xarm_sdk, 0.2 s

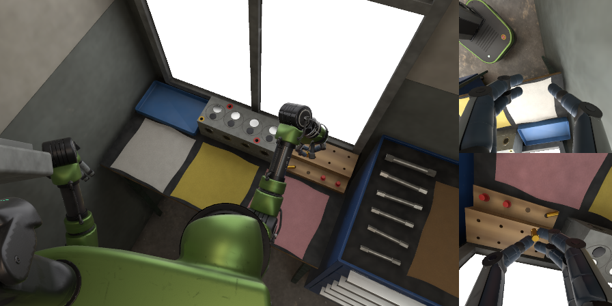R 499 -488 137, 1 2 -100, 14 99 2, 1, tips 0 -11 145, 12 11 147, -12 4 145. L 468 268 214, 0 0 -100, 76 64 0, 40, tips 0 29 146, 12 -28 147, -12 -28 147. Base. Camera -28 -263 1247, 44 4 -90, -6 -100 -7
right.set_servo_cartesian([498.7, -488.4, 136.8, 178.7, 0.3, 171.9])
right.set_gripper_position(9)
right.move_thumb(0.0, -10.9, 144.7)
right.move_index(11.5, 10.6, 147.4)
right.move_middle(-11.5, 4.3, 144.6)
left.set_servo_cartesian([468.4, 268.2, 214.1, 180.0, 0.0, 130.2])
left.set_gripper_position(270)
left.move_thumb(0.0, 29.1, 145.6)
left.move_index(11.5, -28.0, 146.6)
left.move_middle(-11.5, -28.0, 146.6)
base.move(0.0, 0.0, 0.0)

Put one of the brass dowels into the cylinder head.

right.set_servo_cartesian([534.1, -471.6, 151.9, 178.6, 0.0, 174.9])
right.set_gripper_position(0)
right.move_thumb(0.0, -6.3, 143.0)
right.move_index(11.5, 2.0, 144.3)
right.move_middle(-11.5, 4.6, 145.1)
left.set_servo_cartesian([468.3, 268.3, 214.0, 180.0, 0.0, 130.2])
left.set_gripper_position(269)
left.move_thumb(0.0, 28.9, 145.9)
left.move_index(11.5, -27.8, 146.9)
left.move_middle(-11.5, -27.8, 146.9)
base.move(-0.1, -0.2, 0.0)
